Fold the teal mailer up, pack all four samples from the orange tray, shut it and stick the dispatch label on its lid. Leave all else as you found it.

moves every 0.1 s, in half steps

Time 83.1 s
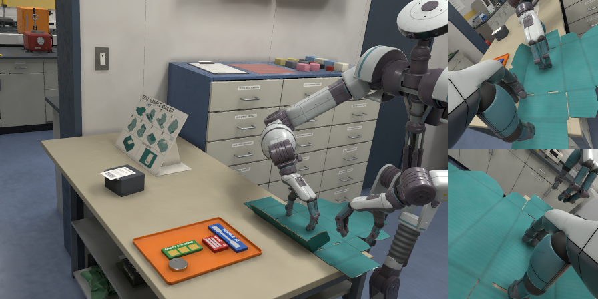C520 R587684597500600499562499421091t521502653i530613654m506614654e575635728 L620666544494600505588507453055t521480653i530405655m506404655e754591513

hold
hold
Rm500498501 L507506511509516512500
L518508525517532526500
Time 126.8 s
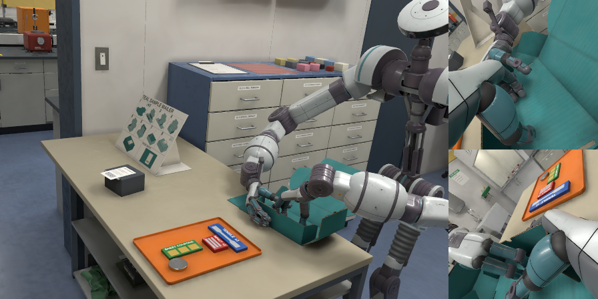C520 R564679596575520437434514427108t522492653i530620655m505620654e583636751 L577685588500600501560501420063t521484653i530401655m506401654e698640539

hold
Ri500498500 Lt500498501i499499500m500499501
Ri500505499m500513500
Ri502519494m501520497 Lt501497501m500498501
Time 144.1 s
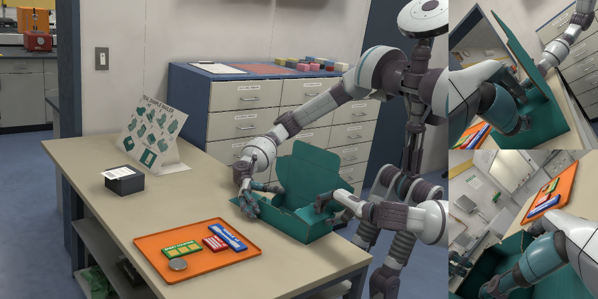C520 R558680610575521437435501424119t562485647i528634652m505645652e591642758 L603669578457580543556561444026t521465653i530419655m506418655e750647544

L500506504494502494500i500501500m500501500
Ri501502499 L499508509487502486500t501490498i500505499m500503499
L495510513476502474500t501493498i500503499
L493514512468502467500
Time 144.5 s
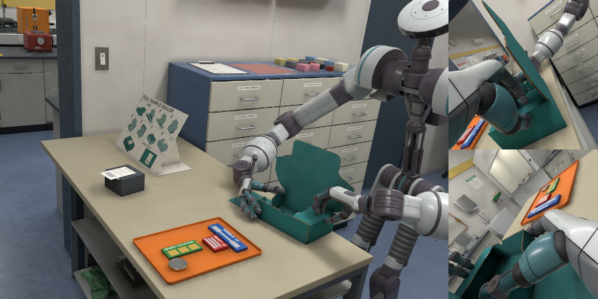C520 R558680610575521437435501424119t561485647i529631653m505645652e591642758 L603670579468589532562545436022t521462653i530421654m505418654e746642539

L492526509469500470500t501495499
L494542506478500478500
L496546502495500493500
L499536497504500505500m500501500
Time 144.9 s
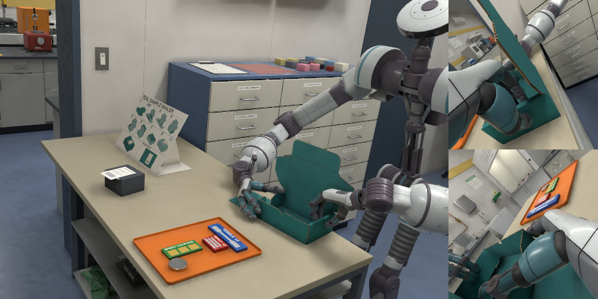C520 R558681610575521437435501424119t563485647i529631653m505645652e591642758 L603676579478595523567531433020t521461653i530421654m505420654e740638534

L504536498506500506500t500495499
L501530498498500499500i500503499
L495520504484500484500t501495499i500505499m500502500
L489510507475500476500t501495499i500506499
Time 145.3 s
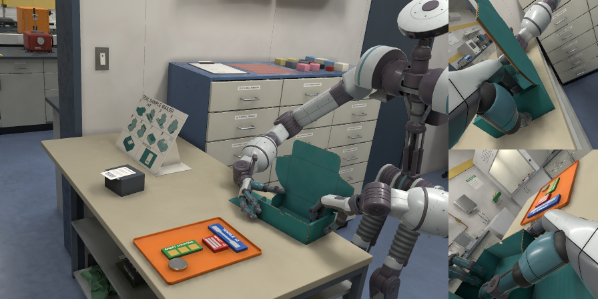C520 R558680610575521437435501424119t562485647i529631653m505645652e591642758 L603681579484597517568524431016t522458652i530422654m505420654e740639535

L489506507473500475500t501494498m501503499
L491508507480500479500t500492498i500505499
L494506503490500489500m500502500
Lt500494498i500502499
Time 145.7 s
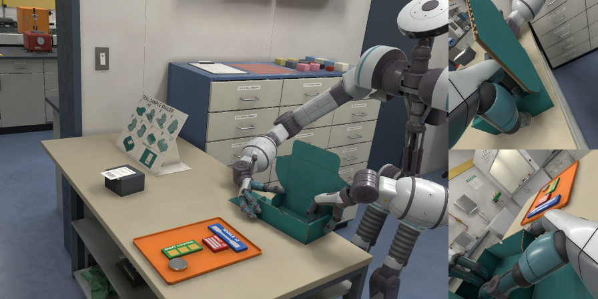C520 R558680610575521437435501424119t562485647i529631653m505645652e591642758 L603681579495600505570507429012t522457652i530426653m506423653e730637532

Lt500496499i499500500m500500501
L498504503t500499500i500499501
Lt500493498i500503499m500501499
L500504500504500505500t501487496i500508497m500503498
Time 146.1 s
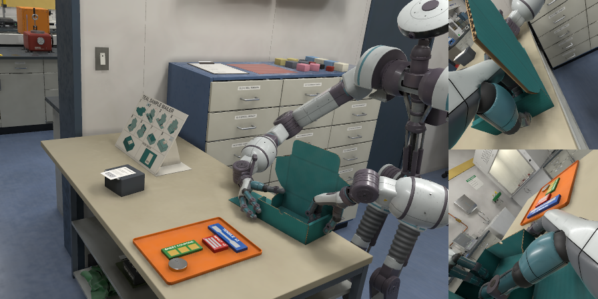C520 R558680610575521437435501424119t562484647i529631653m505645652e591642758 L603681580495600505570507429013t522458652i530425653m506423653e730637532

L501502498509500508500t501484495i500509497m500504498
L501500498511502509500
L501500498511502509500t501486495i500509497m500504499
L503500499511500509500t501485495i499510497
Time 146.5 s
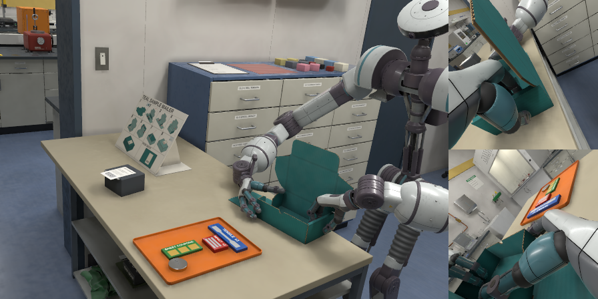C520 R558680610575521437435501424119t562484647i529631653m505645652e591642758 L603681579489599513569517430009t522454651i530426653m506424653e734638533

L501500498510500511500
L501500498510500511500t502484495i499511496m500505498
Ri501509496 L502500497511500509500t502483494i500512496
L502500497511500509500m500505498
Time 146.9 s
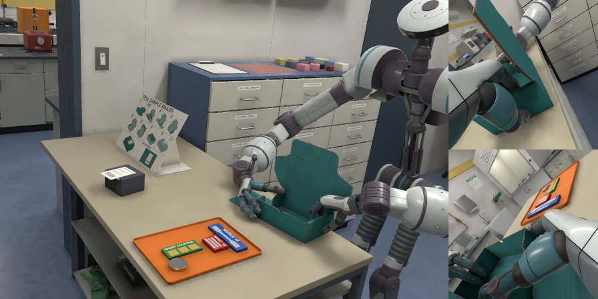C520 R558680610575521437435501424119t562484647i530633652m505645652e591642758 L603681579482596520568527431005t522451651i530427653m506425653e739638534

Lt502484494i500512496m501505498
Ri500503499 L498502503494500494500t502483494i500514495m501506498
Ri500501499 L495504504483500485500t502482494m500507498
Ri499500500 L493504505479502481500t502481493i499515495
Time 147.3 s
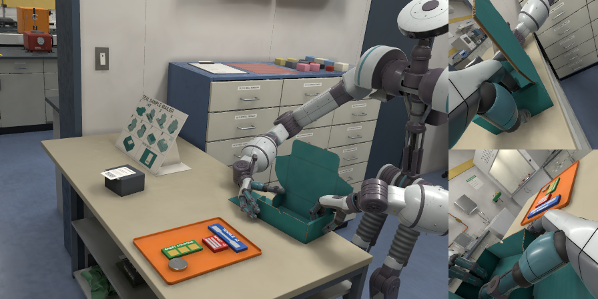C520 R558680610575521437435500424119t562484647i530636651m505645652e591642758 L603682579487598513569519430004t522452651i530428653m506427653e737638533

L494506506478500478500t502479492i499516494m500507497
L495506504479500481500t502477491
Ri500499500 L496508502484500484500t503476490i500516493m501507497
L497508501492500490500
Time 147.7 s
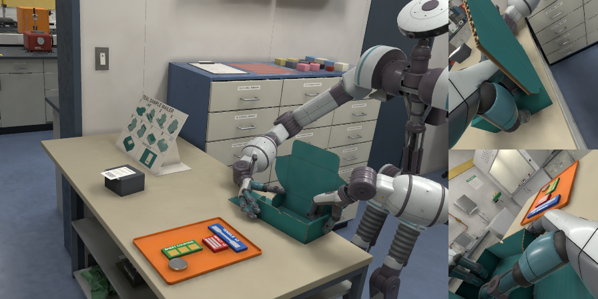C520 R558680610575521437435501424119t562484647i529635651m505645652e591642758 L603682579500600501570501428004t522453652i530430653m506428652e728636532

Lt503474489i499516494
Lt503473488i499516493
Lt503472488i499517493
R501502498t462505506i501493503m500483502
R498490496t458503505i501495502m500485502 Lt503470487i499518493m500507498
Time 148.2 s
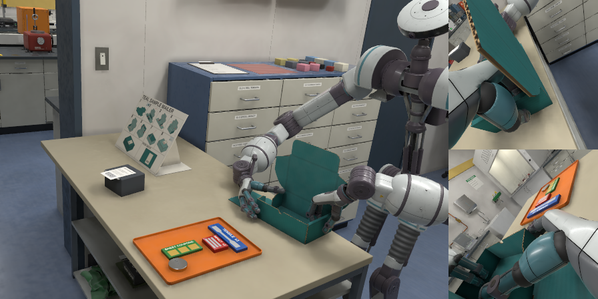C520 R558680610575520437435501424119t559484648i529634652m506641653e591642758 L603682579500600500570500428003t522452652i530429653m506428652e727636532

R498480496t455505504m500489502
R497480498t461506502 Lt504469486i500520492m500508497
R494474499495504504500t465507500e501492514
R485462505496516502500t468508499e503484534
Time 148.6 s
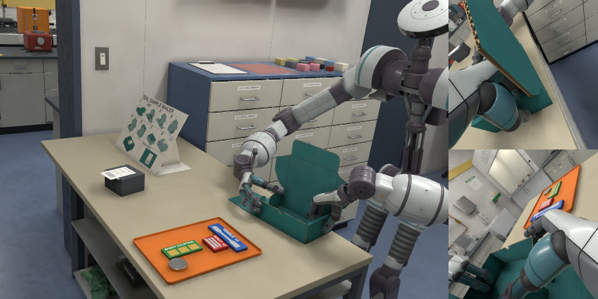C520 R557673610574521436434502425119t526486652i530630653m506630655e589638760 L603682579500600500570500429003t522452652i532429653m506428653e727636532

R481450512499526502500t473508498e506474550
R478448522502532504500e504462560
R479450520506530510500t507499502e489444554
R489464507512516519500t518494502e468426535
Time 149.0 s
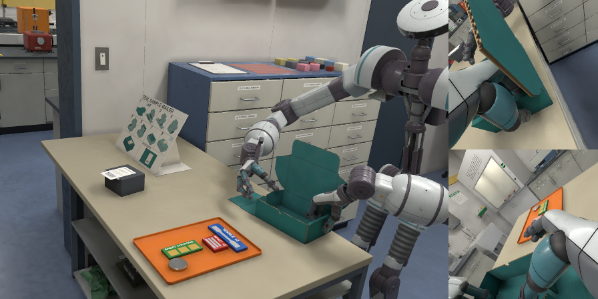C520 R552663613558525423420502440117t502493650i530630653m506630655e587628772 L603682579500600500570500429003t523452652i532430653m506428653e727636531

R496470491518504525500t519494502e451414513
R499480486521498524500e446418496
R501488487518496520500
R501490487517494519500e450422482
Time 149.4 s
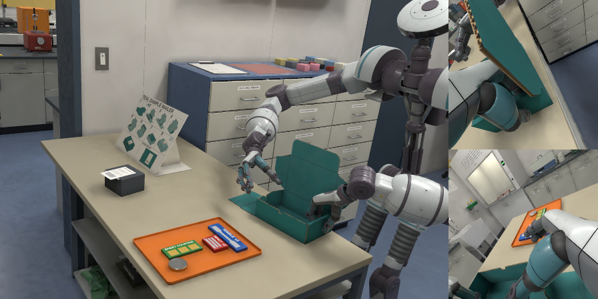C520 R552659611552544427420496440119t521487652i530630653m506630655e577611772 L603682579500600500570500429003t523452652i532430653m506428653e727636531

R499488486517492519500t501499500e453422477
R501490482518492520500e455424474
R500490479521490524500e465446473
R500490477523490525500e481484473
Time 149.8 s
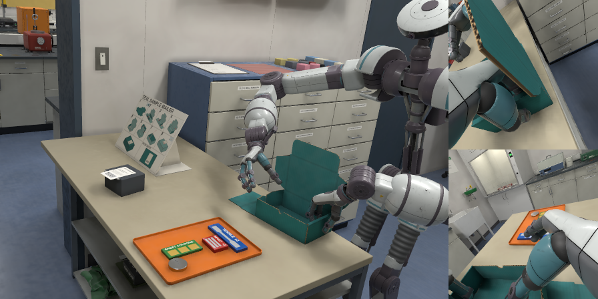C520 R552657607547561436425491435119t522486652i530630653m506630655e568597767 L603682579500600500570500429003t523452652i532430653m506428653e727636531

R501490475524490523500e488502472
R501492475522490522500e486500469
R500494477517492522500e485496470
R500500484511494513500e491498481
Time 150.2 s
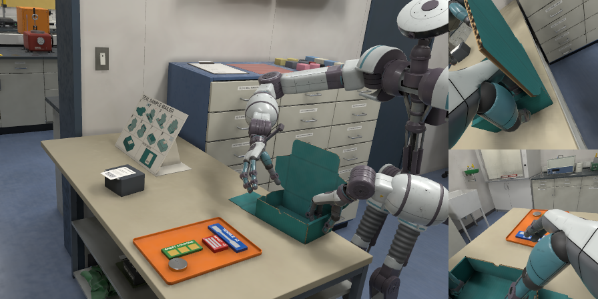C520 R552655603540577450431489429119t522486652i530630653m506630655e565596761 L603682579500600500570500429003t523452652i532430653m506428653e727636531

R499500495504498505500e496500491
hold
hold
hold
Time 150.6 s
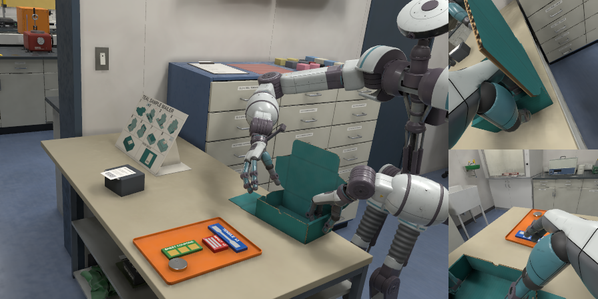C520 R552655602538579451432489428119t522486652i530630653m506630655e564596760 L603682579500600500570500429003t523452652i532430653m506428653e727636531

hold
R501502498
hold
R501500498
Lt502468485i497520490
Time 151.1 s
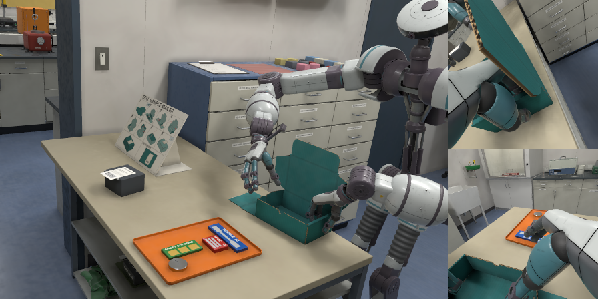C520 R552655602538578451432489428119t522486652i530630653m506630655e565596760 L603682579500600500570500429003t523452652i532430653m506428653e727636531

hold
hold
Rt506504501i500503499m500501500
Rt541529502i502514494m500511499
Rt570565487i505533481m500527494
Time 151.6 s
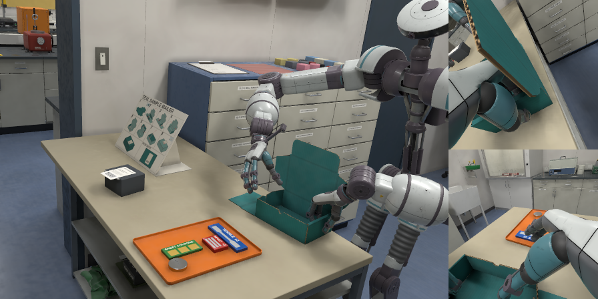C520 R552655602538578451432489428117t548501655i531639649m505637654e565596760 L603682579500600500570500428003t522452652i530430653m506428653e727636531

Rt566596462i506539472m501544482
Rt520606443i505527478m501539479
Rt480582452m501525484
Rt477542474i502507492m500515487
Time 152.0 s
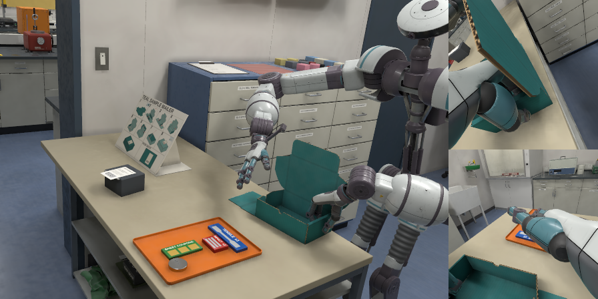C520 R552655602538578451432489428038t586620595i537673624m506683633e565596760 L603682579500600500570500428003t522452652i530430653m506428653e727636531

Rt488510496i500497503m500506494
Rt499493509i498454523m500473518
Rt496479520i494396509m500402522
Rt484468526i493389458m501370474
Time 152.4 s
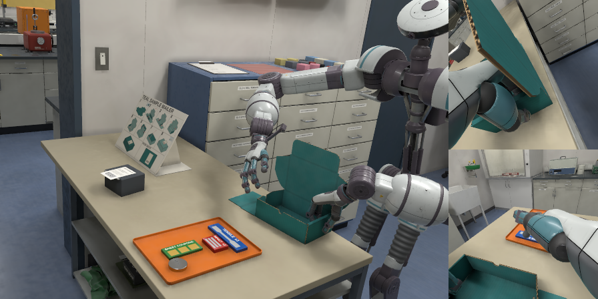C520 R552655602538579451432489428000t577610609i533594643m506618656e565596760 L603682579500600500570500428003t522452652i530430653m506428653e727636531

Rt470466522i496431434m501402430
Rt474476515
Rt485489504i500499484
Rt496495501i500500496m500500492
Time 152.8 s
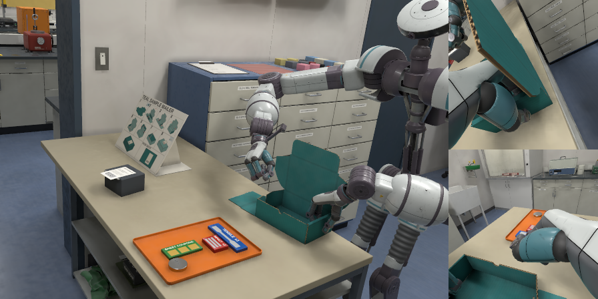C520 R552655602538579451432489428000t548583626i530552581m507550583e565596760 L603682579500600500570500428003t522452652i530430653m506428653e727636531

Rt498497500
R504502498500492500500t498498500 L499508490500504500500
R507504495497482498500t499499499 L499508478500510500500
R508504491494474499500t498500499i500500499e491494483 L499508467500514500500
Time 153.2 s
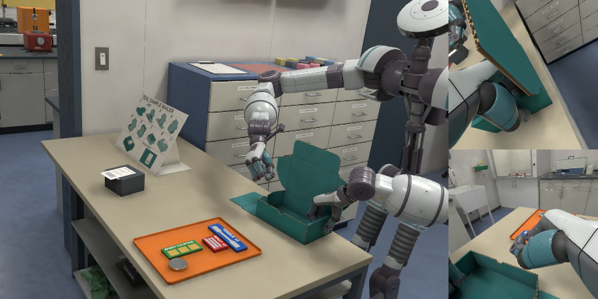C520 R553655602543578453438488422000t549579626i530552580m507550581e563594759 L603682577499600500566501425003t522452652i530429653m506428653e727636531

R508504486494470499500e500526479 L499508467501514498500
R514504485494468499500e510556478 L498508471499512497500
R513502486492466498500e515572474 L499508474499512497500
R515504486492462498500t498501500e518582464 L501508475500512500500
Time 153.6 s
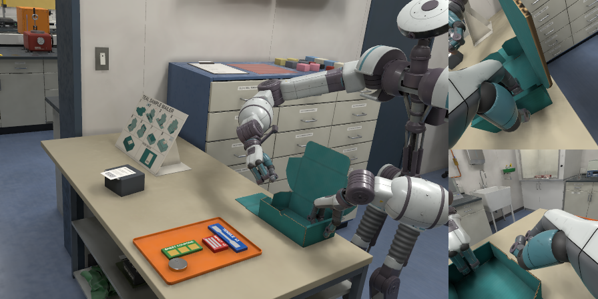C520 R556656599552575460456484412000t549579626i530552580m507550581e565604754 L602682572500600500560500420003t522452652i530429653m506428653e725634530

R519506479488450497500e518588434 L499508469500512500500
R527508470484434495500 L499508467498514499500
R535514456484424495500 L499508474499510497500
R541518445484422495500
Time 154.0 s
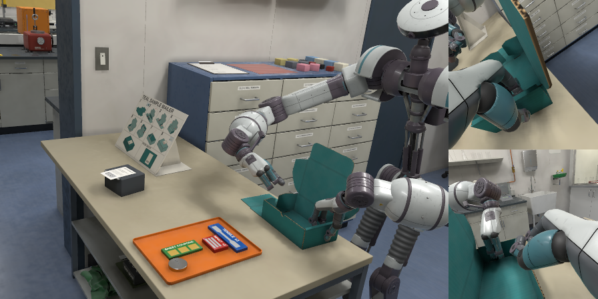C520 R564658593569570483504473404000t548579626i530552580m507550581e567620734 L602682567500600500553500415003t522452652i530429653m506428653e723632529

R551520433486432496500e498520330
R558522420489446498500e503506340 L500508496500500500500
R557522422496468500500e510504376
R551522428502486501500e514508418
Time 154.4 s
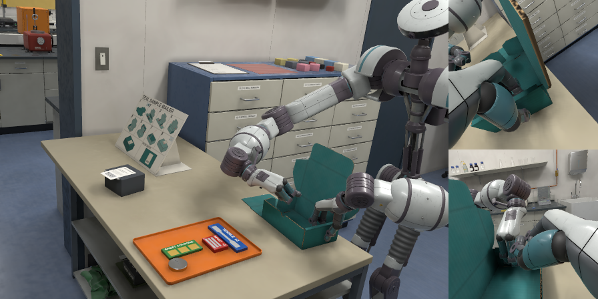C520 R576662579573568501534465413000t548579627i530552580m507550581e569624702 L602682566500600500553500415003t522452652i530429653m506428653e723632529

R546522437e514510444
R548522438e517512452 L501508498
R547522439e517510455
R546524441e519512456 Lm501507497
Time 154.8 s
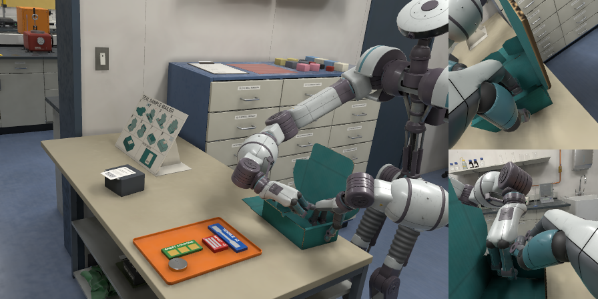C520 R587666566573568503535467413000t548579627i530552580m507550581e573626690 L602682566500600500553500415003t522452652i530429653m506428653e723632529

R541520450e518510462
R529516462e514508471
R515508479e508504486
Re504502498
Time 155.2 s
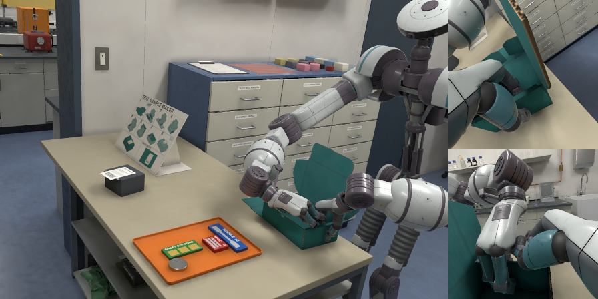C520 R592669559573569503535467412000t548579627i530552580m507550581e576628683 L602682566500600500553500415003t522452652i530429653m507428653e723633529

hold
hold
R499510502500502500500
R498518503
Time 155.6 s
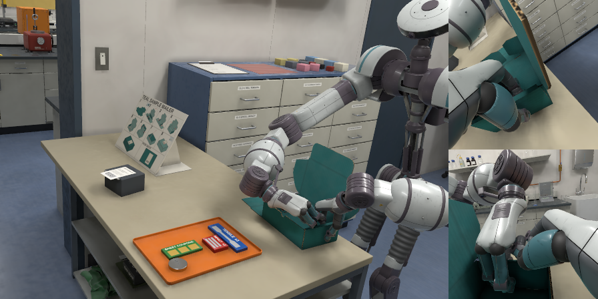C520 R592670559573569502534467412000t548579627i530552580m507550581e576628684 L602682566500600500553500415003t522452652i530429653m507428653e723632529

R500522504
R501520503
R500520500
R500520500
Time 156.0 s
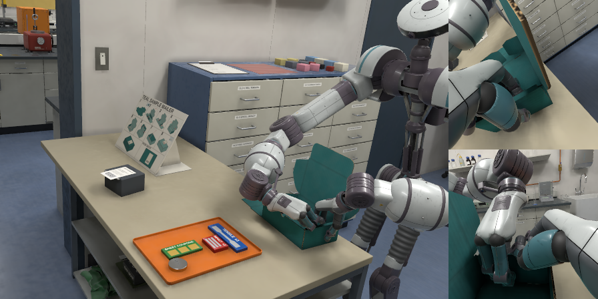C520 R592673560572569502534466412000t548579627i530552580m507550580e577630684 L602682566500600500553500415003t522452652i530429653m507427653e723632529

R500526500
R502534501
R502540501
R502546501i500501500
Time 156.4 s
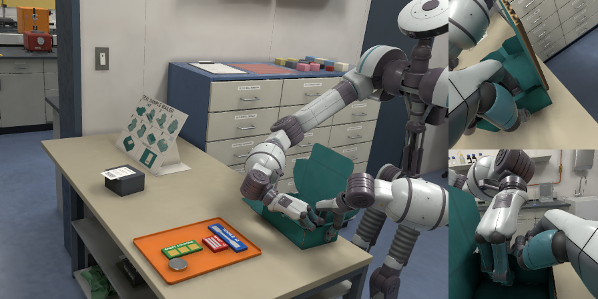C520 R592674560571571500535465413000t548579627i530552580m507551578e578630684 L602682566500600500553500415003t521452651i530429653m507427653e723632529

R501546503506500494500
hold
hold
R501542503m501499504
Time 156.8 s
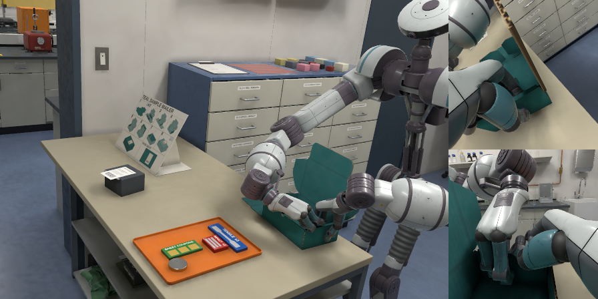C520 R592674560569572498535464414000t548579626i530553580m507551578e578631685 L602682566500600500553500415003t521451651i530428653m507426653e723632529

Ri500499500
Rm501498504
R501536503m500498504
R500524500m500498505e504500489
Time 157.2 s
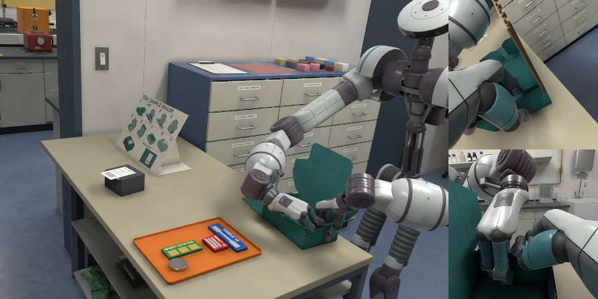C520 R592674560569572499535464414000t548579627i530553580m508551578e578631685 L602682566500600500553500415003t521451651i530428653m507426653e723633529

R498512499m500498505
R498500496 Lt504470486i499522490m500509497
R498488496
R498476496
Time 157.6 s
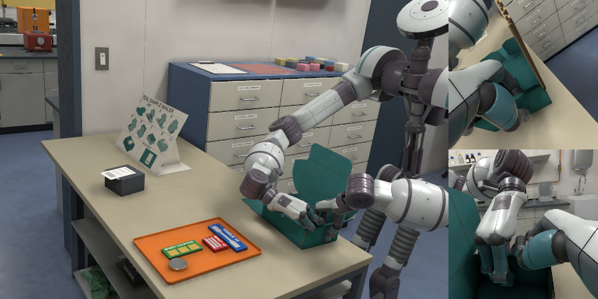C520 R592673560571570501534466412000t548579627i530553580m508549583e577630685 L602682566500600500553500415003t521451651i530428653m506426654e723633529

R491466504502500497500m500500499
R477466516499504502500m500501497
R458470531495508509500e475482550
R439470548492512514500e469478572
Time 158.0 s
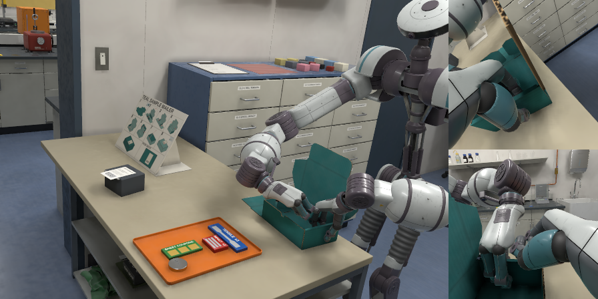C520 R585665563568573496532465412000t548579627i530553580m508550580e573626690 L602682566500600500553500415003t521451651i530428653m506426654e723633529

R428468560490514517500
R424468567488516521500
R427472573489516523500
R434474582487516522500e485482612
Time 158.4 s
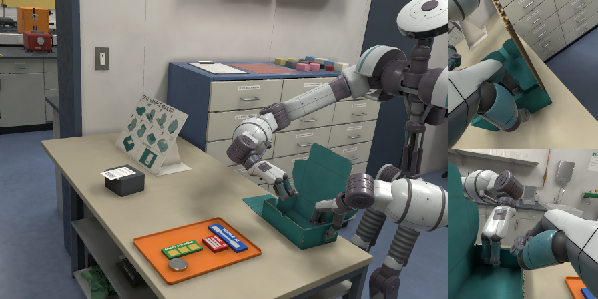C520 R568657577554582482528463412000t548579627i530553580m508550580e567622711 L602682566500600500553500415003t521451651i530428653m506426654e723632529

R442476587484516523500e494484621
R451484596483516525500e508492630
R459488601481518524500e521498635 Lt504471487i499523490m500510496
R466490605478518522500e533500638
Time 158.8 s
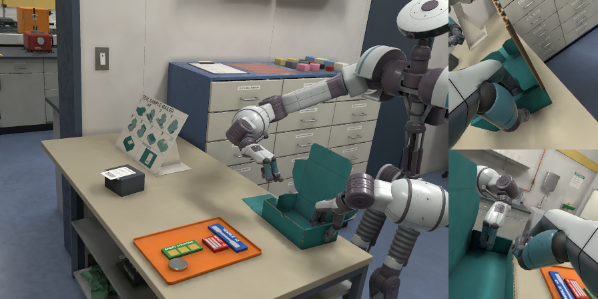C520 R556653597534587464524455414000t548579627i530553580m508550580e568619739 L602682566500600500553500415003t521451651i529428653m506426654e723632529

R474492603476516521500e543502632
R480496597477514519500e549504622
R485500584479512516500e548504600
R491502562484508511500
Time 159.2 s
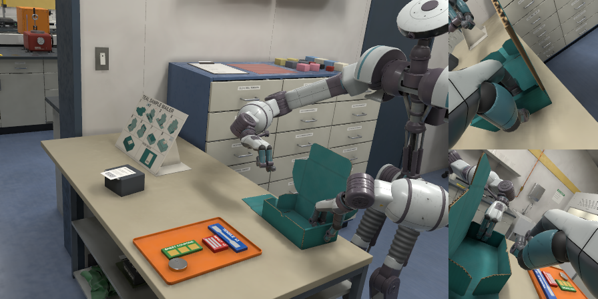C520 R552652615519584449522446419000t548579627i530553580m508550580e577619765 L602682566500600500553500415003t521451651i529428653m506426654e723633529

R494502538489504507500
R498506515
hold
hold
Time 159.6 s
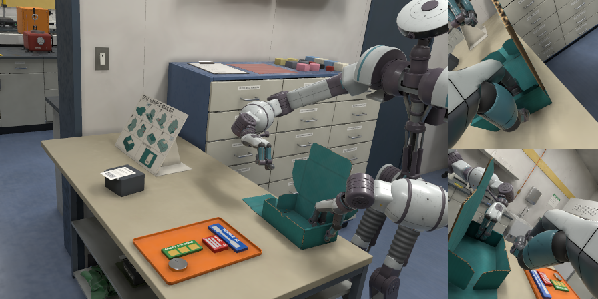C520 R551652620515582445523443421000t548579627i530553580m508550580e581620771 L602682566500600500553500415003t521451651i529428653m506426654e723632529

hold
R500502500t498500501i500497503
Rt498487513i500493527m499499512
Rt490455527i501512560m499510545
Rt479427525i502556572m499545568
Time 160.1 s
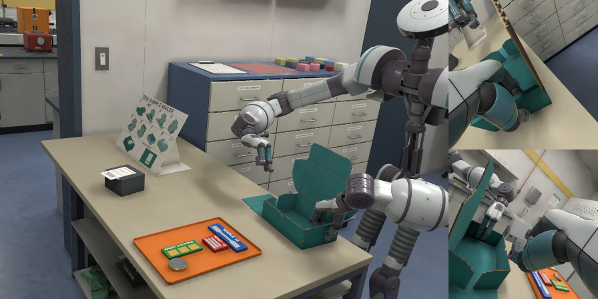C520 R551652620515582445522443421000t548560642i529545606m507548597e581620771 L602682566500600500553500415003t521451651i529428653m506426654e723632529

Rt481435512i502582548m499571557
Rt484452498i499562513m499562528
Rt490476495m499534505
Ri499509498m499519500
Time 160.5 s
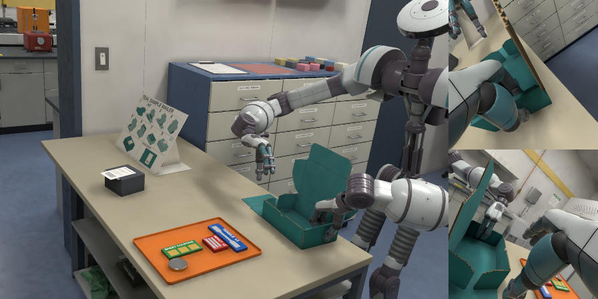C520 R551652620515582445522443421111t525491653i530625655m506619655e580620771 L602682566500600500553500415003t521451651i529428653m506426654e723632529

hold
hold
R498498508512494495500i500499500m500499500 L500510500
R495496516526486492500t500503501i500496501m500494500 L500514500
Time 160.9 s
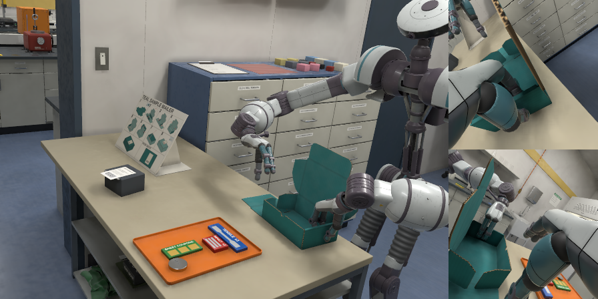C520 R551652620517583448523445420119t522487652i530627655m506630655e579619770 L602682566500600500553500415003t521451651i529428653m506426654e723633529

R491494520538478490500t500507501i500493500m500491500 L500518500
R490500522547472488500t500510501i500494499m500490500 L500522500
R489500519551468488500t500511500i500495498m500490499 L501522498t505470486i500520491m500510495
R491504520554468487500t499510500i500494499m500489500
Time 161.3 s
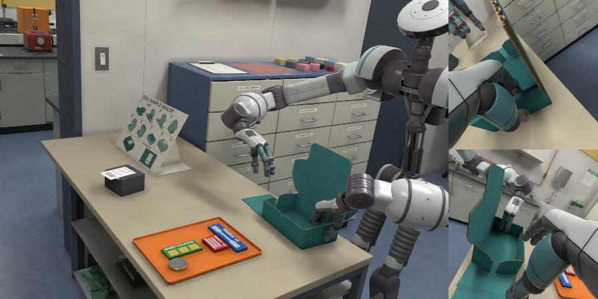C520 R550652627531593480536469412099t522497653i530617655m506618654e570610759 L602682566500600500553500415003t521451651i529428653m506427653e723633529

R493510517555468486500t499510500m500495500e449462405
R495518516554468487500t500505500i500494500m500495500 L500522500
R501532519551468488500t500504500i500495500m500496500
R507548523546472490500t500507500i500494500
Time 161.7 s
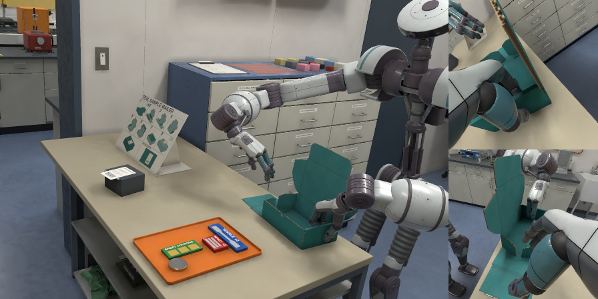C520 R550656633538589523555498417083t521506653i530610654m506610654e561605740 L602682566500600500553500415003t521451651i528428653m505426653e723633529

R515558522529484494500t500501500i500499500m500499500
R517560519513494498500t500503500i500497500m500498500
R519560516t500498500i500501500m500499500
R518558508m501500500e508516507
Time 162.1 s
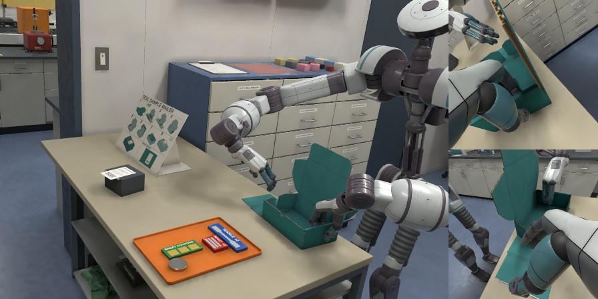C520 R554668638539584537561507421077t521509653i530607654m506608654e562609735 L602682566500600500553500415003t521451651i528428653m505426653e723633529

R517546498m500501500
R517530487
R521518468
R526508452
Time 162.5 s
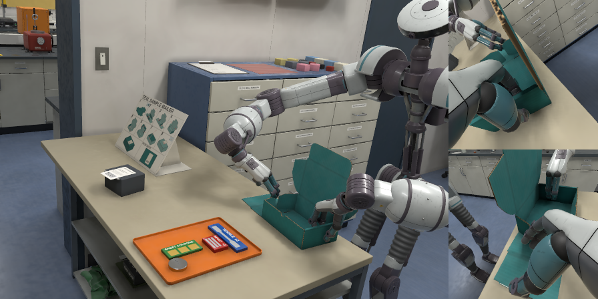C520 R559675636539584537561507421080t521508653i530608654m506608654e563612734 L602682566500600500553500415003t520451651i528428653m505426653e723633529

R530504445
R535504444
R542504448e499506467
R544504452m501500500
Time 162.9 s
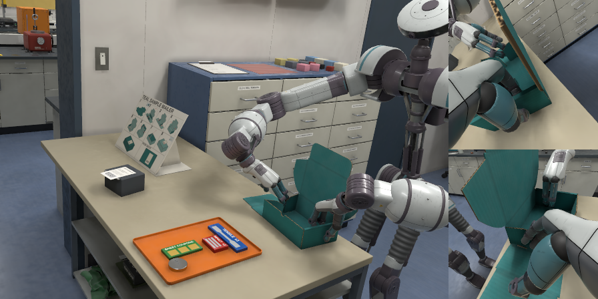C520 R567676625539584537561507421080t521508653i530608654m505609654e563614727 L602682566500600500553500415003t520451651i528428653m505426653e723633529

R539500460
R536500470
R531500483
R526502492500500500500
